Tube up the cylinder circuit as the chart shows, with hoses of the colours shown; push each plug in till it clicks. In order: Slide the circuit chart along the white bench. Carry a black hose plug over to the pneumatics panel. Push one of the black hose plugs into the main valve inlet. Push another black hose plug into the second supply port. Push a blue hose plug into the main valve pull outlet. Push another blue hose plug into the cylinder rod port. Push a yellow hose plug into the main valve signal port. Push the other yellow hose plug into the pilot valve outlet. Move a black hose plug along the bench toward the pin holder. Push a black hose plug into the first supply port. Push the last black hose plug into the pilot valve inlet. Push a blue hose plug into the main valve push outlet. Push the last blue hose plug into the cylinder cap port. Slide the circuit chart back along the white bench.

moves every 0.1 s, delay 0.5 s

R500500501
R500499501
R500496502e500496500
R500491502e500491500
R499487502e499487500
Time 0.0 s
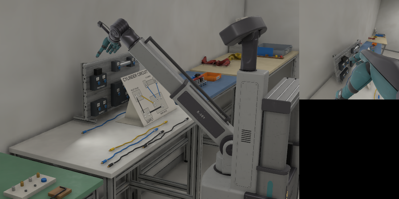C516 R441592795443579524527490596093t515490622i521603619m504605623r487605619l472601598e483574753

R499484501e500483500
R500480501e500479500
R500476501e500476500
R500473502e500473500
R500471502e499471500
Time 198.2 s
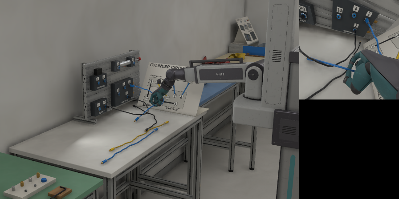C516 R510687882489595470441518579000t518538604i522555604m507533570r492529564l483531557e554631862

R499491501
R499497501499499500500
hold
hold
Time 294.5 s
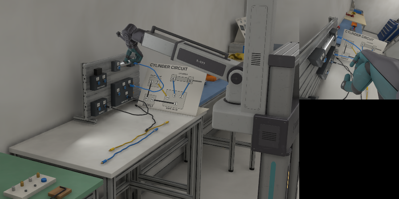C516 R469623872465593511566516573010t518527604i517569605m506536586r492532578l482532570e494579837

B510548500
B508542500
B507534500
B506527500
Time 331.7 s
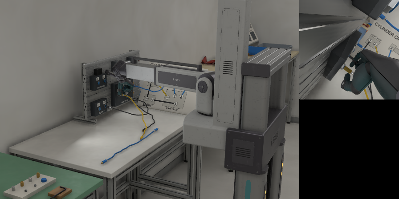C516 R460674891485599508544500590008t518527604i517569605m507533578r492529571l483530563e475623842

Rm500501503l500500502
R502494499m500501503l500500501
R506485497m500501502
R512479494500498500500m500501501
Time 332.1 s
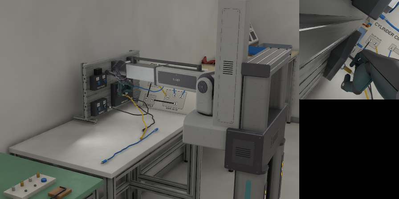C516 R460674891485599508544500590010t517527604i517569606m506534583r491531577l482532568e475623842

R517479492500493500500
R518483492500490500500
R517488492500490500500
R516492493500490501500
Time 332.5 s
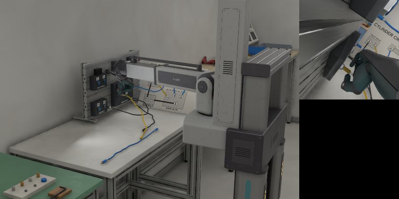C516 R461672890485599508544500590010t517527604i517569606m506535586r491531579l482532570e475622841

R515493495500490501500
R510495496500493500500
hold
R500500500
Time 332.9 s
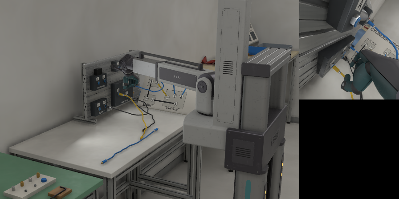C516 R468663887484599506534499594010t517527604i517569606m506536587r491531579l482532570e484615838

hold
hold
B500503500
B500512500
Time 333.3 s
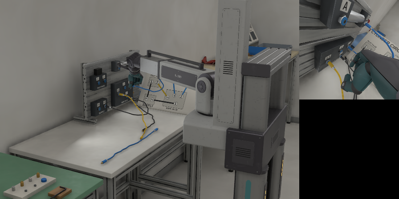C516 R473661885483598504522500598010t517527604i517569606m506536587r491531579l482532570e494612835

B500523500
B500534500
B499544499
B499552499
B499558500
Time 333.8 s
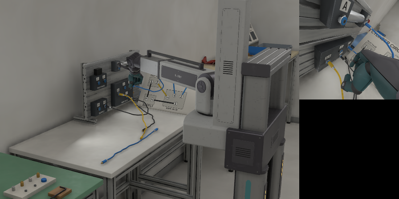C516 R473661884483598504522500598010t517527604i517569606m506536587r491531579l482532570e494612834

B500560500
B500561499
B499558499
B499553500
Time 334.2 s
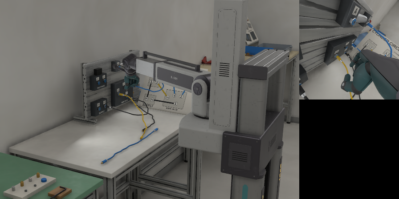C516 R467661872483598504522500598010t517527604i517569606m506536587r491531579l482532570e488612821

B500547500
B500538499
B500526499
B500514500
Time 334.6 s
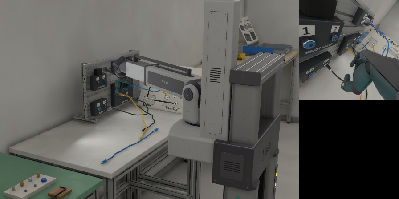C516 R455661848483598504522500597010t517527604i517569606m506536587r491531579l482532570e476612798

hold
hold
hold
hold
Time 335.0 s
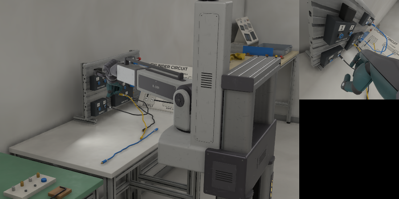C516 R446660829483598505523499597010t517527604i517569606m506536587r491531579l482532570e467612780

hold
hold
hold
R507504497500495500500
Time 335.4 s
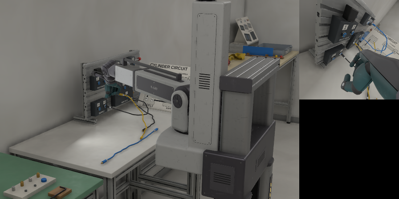C516 R445661827483598504523500597010t517527604i517569606m506536587r491531579l482532570e465612777

R515509493500490500500
R521512490500487501500
R525514489501485501500
R527516487501484501500
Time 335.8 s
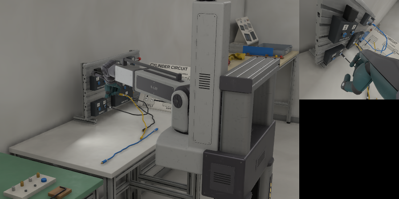C516 R445661827483598504523500597010t517527604i517569606m506536587r491531579l482532570e465612777

R527516486500483501500
R528516486500482501500
R528516487500483501500
R528516487500483501500
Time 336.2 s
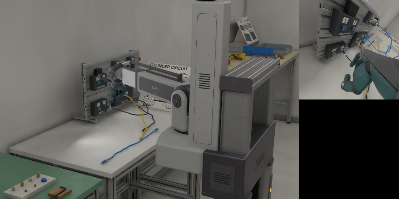C516 R452665823481598502507499600010t517527604i517569606m506536587r491531579l482532570e474615775

R528516487500482500500
R527516488499482500500
R526517489499483501500
R526517490499483501500
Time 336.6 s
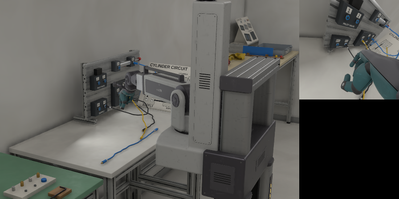C516 R464672817480598498480498598010t517527604i517569606m506536587r491531579l482532570e492621770

R526516491499482500500
R525516491498482500500
R524516492498483500500
R523515493499484500500
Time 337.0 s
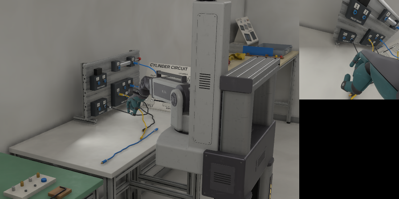C516 R476679811480598492455498589010t517527604i517569606m506536587r491531579l482532570e508627769

R520514494499485500500
R518513495498486499500
R516512495498488499500
R514510496498490500500
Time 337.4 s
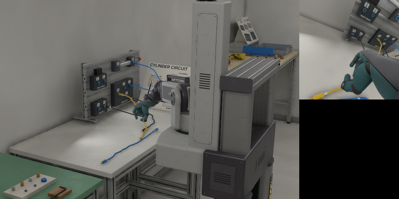C516 R488686806481597485433498574010t517527604i517569606m506536587r491531579l482532570e522633771

R512508497499491500500
R509507498499492499500
R507506498499494499500
hold
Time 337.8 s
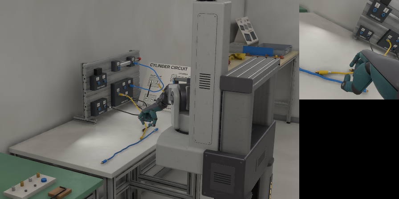C516 R497692803485597480418499558010t517527604i517569606m506536587r491531579l482532570e531638776

hold
R500500500
hold
R499500500
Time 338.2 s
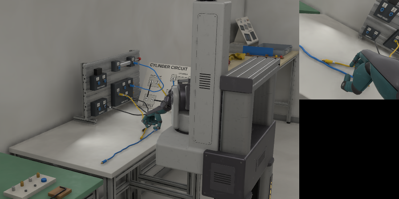C516 R503695802488597477412500547010t517527604i517569606m506536587r491531579l482532570e536642779

hold
hold
R498500500
hold
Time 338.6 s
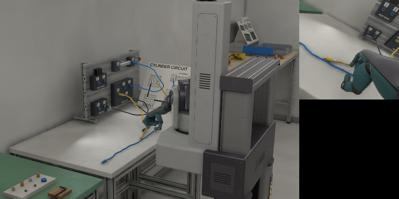C516 R503696802488597477411500546010t517527604i517569606m506536587r491531579l482532570e537642780

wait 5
R499511500
R499520499
R504519496
R511512493
R516506491
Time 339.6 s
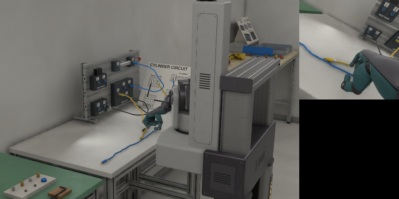C516 R503696802488597477411500546010t517527604i517569606m506536587r491531579l482532570e537642780

R518503490
R517502490500499499500i500499500
R515502492
R509502495
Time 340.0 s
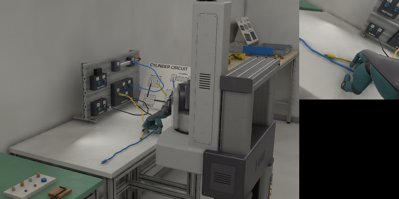C516 R504702801488596477411500546010t517527604i517569606m506536587r491531579l482532570e537647779

R503502498i500499501
hold
hold
hold
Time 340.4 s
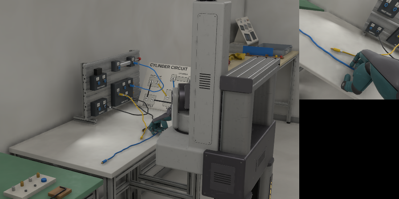C516 R511703797488597477411499545010t517527604i518569605m506536587r491531579l482532570e543648775

R495500502i499499502
R491497503
R491490502500499500500
R491483499500497500500i500500499
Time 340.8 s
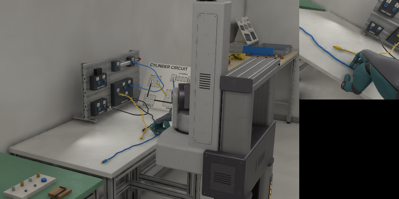C516 R514703795488597477411500545010t517527604i518568605m506536587r491531579l482532570e545648774

R485485496500493500500i500501499
R478491494500491500500
R476494493500490500500
R477496493500490500500
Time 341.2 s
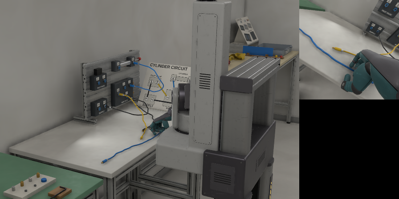C516 R511702796488597477411500545010t517527604i517568606m506536587r491531579l482532570e544648775

R480498494499491500500
R483498495499493501500
R489498497500495501500
hold
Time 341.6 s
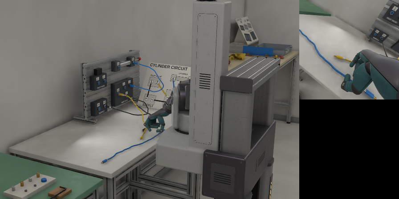C516 R504697794491597476406500535010t517527604i517568606m506536587r491531579l482532570e538643776

hold
R499501500
hold
hold
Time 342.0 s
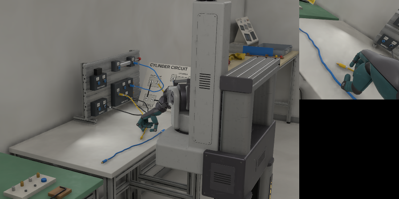C516 R497695791494597475403500523010t517527604i517569606m506536587r491531579l482532570e531642777

hold
hold
hold
hold
hold
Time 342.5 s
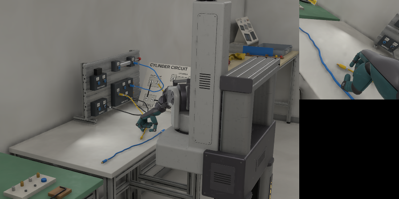C516 R496695791494597475402500522010t517527604i517569606m506536587r491531579l482532570e530642777

hold
R494503499500499500500
R490505497500498500500
R487507495500497499500
R486509495500496500500
R487510495500496500500
R488509496
R491508498
R493508500500502500500
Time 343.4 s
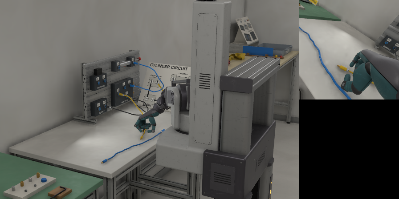C516 R494697790495597475402500520010t517527604i517569606m506536587r491531579l482532570e528643777

R494507501500504500500
R494505501500504500500
R496504501
R498505500
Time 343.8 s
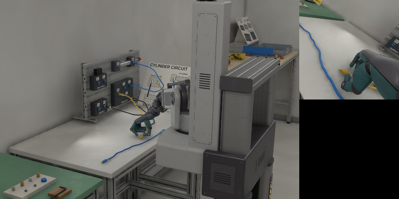C516 R489701788496597475401500516010t517527604i517569606m506536587r491531579l482532570e523646777

R499505500
hold
hold
Rt500503501i500498501
